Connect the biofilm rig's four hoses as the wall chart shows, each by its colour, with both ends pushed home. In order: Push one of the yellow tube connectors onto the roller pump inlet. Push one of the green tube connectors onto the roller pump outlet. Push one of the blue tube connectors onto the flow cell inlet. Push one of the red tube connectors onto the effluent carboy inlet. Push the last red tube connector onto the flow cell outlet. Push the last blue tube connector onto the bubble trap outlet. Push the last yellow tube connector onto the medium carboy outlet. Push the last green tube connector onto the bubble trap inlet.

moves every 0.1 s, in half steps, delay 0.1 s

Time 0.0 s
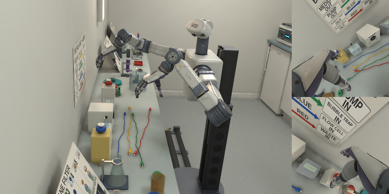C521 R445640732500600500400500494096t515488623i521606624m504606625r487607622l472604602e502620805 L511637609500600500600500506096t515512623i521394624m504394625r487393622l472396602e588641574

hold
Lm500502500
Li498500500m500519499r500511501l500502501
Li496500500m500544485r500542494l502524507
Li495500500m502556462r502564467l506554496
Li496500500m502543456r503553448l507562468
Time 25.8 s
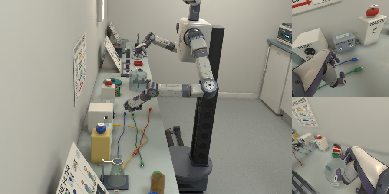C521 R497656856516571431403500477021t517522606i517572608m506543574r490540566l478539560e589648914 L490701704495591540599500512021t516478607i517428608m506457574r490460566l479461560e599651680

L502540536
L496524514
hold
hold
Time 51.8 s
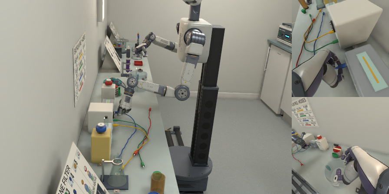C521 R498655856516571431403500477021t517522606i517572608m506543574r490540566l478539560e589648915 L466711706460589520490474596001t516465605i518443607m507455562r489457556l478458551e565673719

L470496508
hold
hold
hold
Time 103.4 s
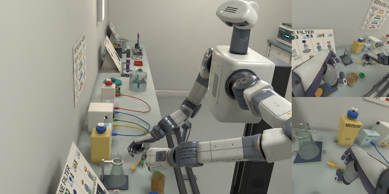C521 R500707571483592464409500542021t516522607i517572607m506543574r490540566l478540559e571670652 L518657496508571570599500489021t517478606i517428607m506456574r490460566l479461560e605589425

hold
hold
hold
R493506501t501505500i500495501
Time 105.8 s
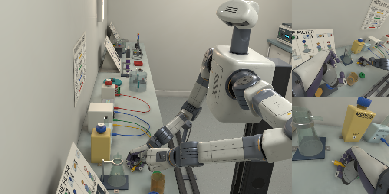C521 R496718567483591463409500541001t518533607i519555609m507544568r490540561l479540555e570672647 L519657496508571570599500489021t517478606i517428607m506456574r490460566l479461560e605589425

R499458508498528494500t502520485i507473478m500500497r500501497l500501498e499506480
R499450514495544491500t501516489i506476482m500500497r500501497l500501498
R497454527492554488500t500512491i505479485l500501498
R489462539492558488500t500511492m500500497r500501498l500501498
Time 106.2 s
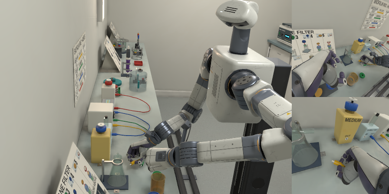C521 R496710570479591465421506561001t519533607i518556609m507544565r490541558l478541553e571673643 L518657496508571570599500489021t517478606i517428607m506456574r490460566l479461560e605589425

R484476548492558488500t500514490i506476482m500501498l500501498e503508461
R480488554491558489500t500517488i506474479r499501499e500506466
R479500555489560491500r499501499e501504467
R478510551488560492500t500514490i505477482m500501500
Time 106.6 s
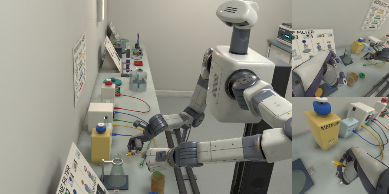C521 R492705581472591469454516587002t518533607i519556609m507545562r490542556l478542551e572675635 L518657496508571570599500489021t517478606i517428607m506456574r490460566l479461560e605589425

R469518540489556494500t499510493i504480486m500501499r500501499l500501499
R461524528490550495500t499507494i503482488r500502499
R458522515493534498500t500509494i504481487r500501500
R463516506497516500500t500507494i504482488m500500501l500499501
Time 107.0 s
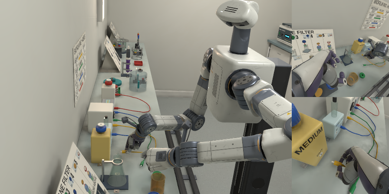C521 R485709588465590473491525596003t518533607i519556610m507546561r490543555l478543550e571675626 L518657496508571570599500489021t517478606i517428607m506456574r490460566l479461560e605589425

R479508503t500508494i503482488
hold
R500500500500500500500
hold
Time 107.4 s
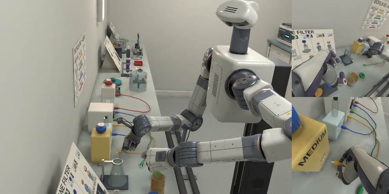C521 R481711589464590474495526596003t518533607i519555609m507545562r490543556l477542551e568675623 L518657496508571570599500489021t517478606i517428607m506456574r490460566l479461560e605589425

R499500498
R489498496500504500500
R478496495500508503500
R470496496500508503500e472494489
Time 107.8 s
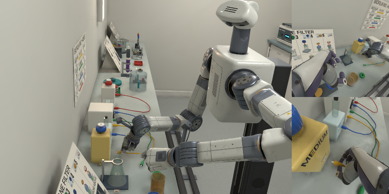C521 R480711588463590475496526597003t518533607i519555609m507546562r490543556l477542551e567675622 L518657496508571570599500489021t517478606i517428607m506456574r490460566l479461560e605589425

R473498497
R483498499500502500500
hold
hold
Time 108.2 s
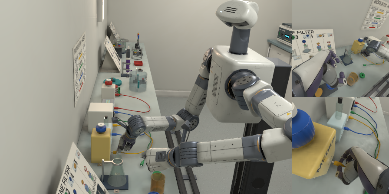C521 R475710588462589476499526597003t518533607i519555609m507546562r490543556l477542551e562673620 L518657496508571570599500489021t517478606i517428607m506456574r490460566l479461560e605589425

hold
R497500500
R492500499
R489500499
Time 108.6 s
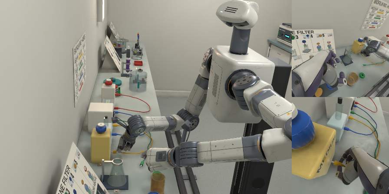C521 R475710588462589476499526597003t518533607i519555609m507546562r490543556l477542551e562673620 L518657496508571570599500489021t517478606i517428607m506456574r490460566l479461560e605589425

R489500499
R492500499
Rt500510493i504479485l501500500
Rt501513491i505477482
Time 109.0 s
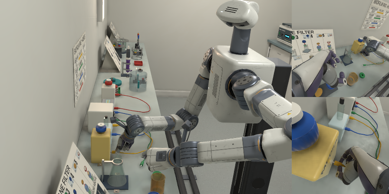C521 R474710588462589476499526597003t517533607i519556609m507546562r490543556l477542551e561673619 L519657496508571570599500489021t517478606i517428607m506456574r490460566l479461560e605589425

Rt501516490i505475480
Rt502520487i506473476
R489498496t503522484i507471473
R482498494
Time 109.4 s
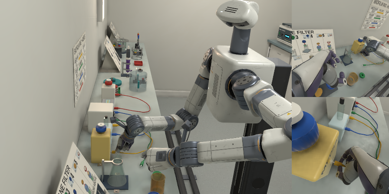C521 R473710588462589476499526597002t516533607i519555609m507546562r490543556l478542551e561673619 L519657496508571570599500489021t517478606i517428607m506456574r490460566l479461560e605589425

R478496493i507471475
R472496492t504521486i507471476
R468496491
R464494489t506521485i507471477
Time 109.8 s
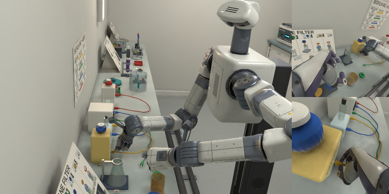C521 R472710587462590476500526597001t514536605i518558608m507546562r490543556l478542551e559672618 L519656496508571570599500489021t517478606i517428607m506456574r490460566l479461560e605589425

R470496489
hold
hold
hold
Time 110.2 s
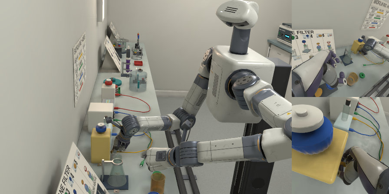C521 R469710587462589476500526597001t514536604i518558609m507546562r490543556l478542551e557671617 L519657496508571570599500489021t517478606i517428607m506456574r490460566l479461560e605589425

hold
R493498495500500500500t505517491i505475484
R499500498t502506497i502490496
R499500498t500499500i500501500
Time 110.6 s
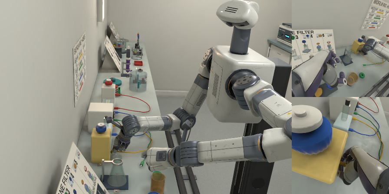C521 R469710587462589476500526597001t515536605i518558609m507546562r490543556l478542551e557671617 L519657496508571570599500489021t517478606i517428607m506456574r490460566l479461560e605589425

Rt499497500i499503499
R499494498t500495501i499504499
R500492500t501490502i499507498m500499505r500498504l500499504
R501494502503494500500t502493501i499507498m500499506l500499503
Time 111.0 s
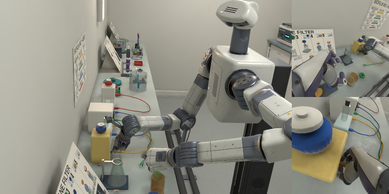C521 R469709587462589476500526597007t514532605i518563609m507545563r490543556l478542551e557672617 L518657496508571570599500489021t517478606i517428607m506456574r490460566l479461560e605589425

R506498500506486500500t503497501i500504499m500500506r500498507l501498506
R511502501510472502500t502501500i500500499m500500506r500500504l500500503
R515504503514462504500i500498500m500499505r500500504l500500503e515506548
R518506506516458507500t501501500m500499504r500500502l500500502e518504558
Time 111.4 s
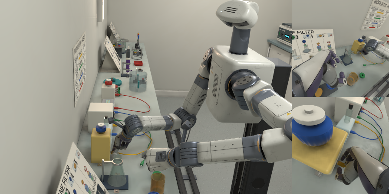C521 R471709587464590476486521597014t517527607i517567607m507545571r490541562l478540556e558672620 L518657496508571570599500489021t517478606i517428607m506456574r490460566l479461560e605589425

R517506504515458508500m500499503r500500502
R511506501511466506500r500500502
R506506500507478505500l501500501
R502504499504490502500r500499501
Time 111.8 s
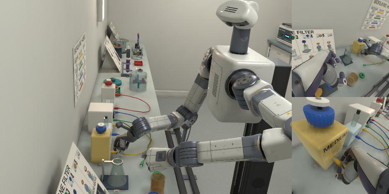C521 R473710587466591475460510591012t517528607i517566608m507543574r490541565l478540558e562673630 L518657496508571570599500489021t517478606i517428607m506456574r490460566l479461560e605589425

Rr500499501
Rl500499501
hold
Rt500505500i501495500
hold
